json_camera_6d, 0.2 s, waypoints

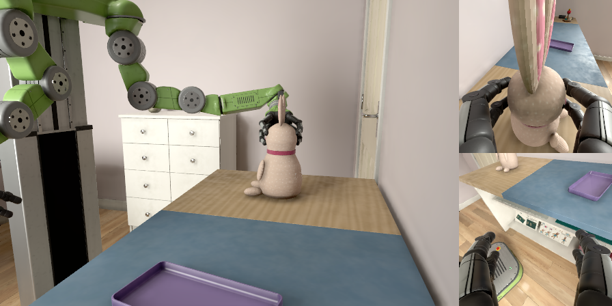R -456 133 660, 77 51 38, 30 23 -93, 126, tips 18 -74 147, 18 74 147, -18 74 147, -18 -74 147. L 162 -49 1033, -4 63 -78, -100 0 5, 78, tips 19 48 147, 18 -46 146, -18 -48 146, -18 51 147. Base. Camera 334, -1 -98 -19
{"right": {"position": [-0.456, 0.133, 0.660], "rotation": [0.556, -0.831, -0.021, 0.304, 0.227, -0.925], "gripper": 0.126, "thumb": [0.018, -0.074, 0.147], "index": [0.018, 0.074, 0.147], "middle": [-0.018, 0.074, 0.147], "ring": [-0.018, -0.074, 0.147]}, "left": {"position": [0.162, -0.049, 1.033], "rotation": [-0.029, -0.778, -0.628, -0.999, 0.000, 0.047], "gripper": 0.078, "thumb": [0.019, 0.048, 0.147], "index": [0.018, -0.046, 0.146], "middle": [-0.018, -0.048, 0.146], "ring": [-0.018, 0.051, 0.147]}, "base": [0.000, 0.000, 0.000]}

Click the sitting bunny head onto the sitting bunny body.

{"right": {"position": [-0.456, 0.133, 0.660], "rotation": [0.556, -0.831, -0.021, 0.304, 0.227, -0.925], "gripper": 0.126, "thumb": [0.018, -0.074, 0.147], "index": [0.018, 0.074, 0.147], "middle": [-0.018, 0.074, 0.147], "ring": [-0.018, -0.074, 0.147]}, "left": {"position": [0.162, -0.048, 1.035], "rotation": [-0.029, -0.778, -0.628, -0.999, -0.001, 0.047], "gripper": 0.064, "thumb": [0.019, 0.045, 0.147], "index": [0.019, -0.040, 0.146], "middle": [-0.018, -0.042, 0.146], "ring": [-0.018, 0.044, 0.147]}, "base": [0.000, 0.000, 0.000]}
